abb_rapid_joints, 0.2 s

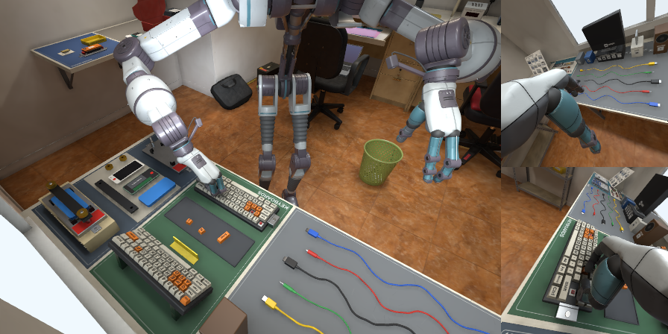R joints 29 68 -26 110 80 -52 -16, 560 -365 28, -11 5 -99, 76 65 -5, 7, tips 24 38 131, 27 76 132, 9 54 93. L joints 85 45 -57 113 48 -90 55, 728 164 291, 0 0 -100, -100 0 0, 119, tips 21 14 152, 30 -130 154, 6 -130 154. Torso joints 510. Base. Camera 1177 -274 722, -71 5 -70, 8 100 -1
T_ROB_R: MoveAbsJ [29.1,67.9,-26.4,109.9,79.5,-52.3,-16.0], vmax, fine, tool0;
T_ROB_R: g_MoveTo 7.3;
T_ROB_R: Set_thumb [24.3,37.7,131.5];
T_ROB_R: Set_index [26.9,76.4,131.9];
T_ROB_R: Set_middle [8.7,54.4,93.0];
T_ROB_L: MoveAbsJ [84.6,45.4,-57.5,112.9,48.0,-89.7,55.3], vmax, fine, tool0;
T_ROB_L: g_MoveTo 119.0;
T_ROB_L: Set_thumb [21.4,13.5,151.9];
T_ROB_L: Set_index [29.9,-129.6,153.6];
T_ROB_L: Set_middle [5.8,-130.1,154.5];
Set_torso [509.7];
Set_base [0.0,0.0,0.0];

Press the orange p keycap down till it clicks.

T_ROB_R: MoveAbsJ [29.4,67.0,-27.3,108.9,78.8,-52.9,-16.8], vmax, fine, tool0;
T_ROB_R: g_MoveTo 10.7;
T_ROB_R: Set_thumb [24.2,37.2,133.1];
T_ROB_R: Set_index [25.9,81.4,136.9];
T_ROB_R: Set_middle [8.0,54.1,92.7];
T_ROB_L: MoveAbsJ [85.0,45.1,-57.5,112.6,48.0,-89.9,55.2], vmax, fine, tool0;
Set_torso [508.3];
Set_base [0.1,0.0,0.0];
